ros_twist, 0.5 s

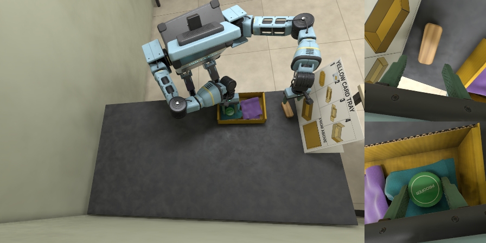R 446 46 831, 40 -12 -91, -32 -95 -2, 57. L 556 361 915, 0 0 -100, -17 -99 0, 64. Base. Camera 920 -166 2036, -40 -7 -91, 32 92 -21

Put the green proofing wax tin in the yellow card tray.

right_twist: {linear: {x: 0.001, y: 0.000, z: -0.002}, angular: {x: 0.00, y: 0.00, z: 0.00}}
right_gripper: {position: 0.068}
left_twist: {linear: {x: 0.006, y: -0.003, z: -0.014}, angular: {x: 0.00, y: 0.00, z: 0.00}}
left_gripper: {position: 0.067}
cmd_vel: {linear: {x: 0.000, y: 0.000}, angular: {z: 0.000}}
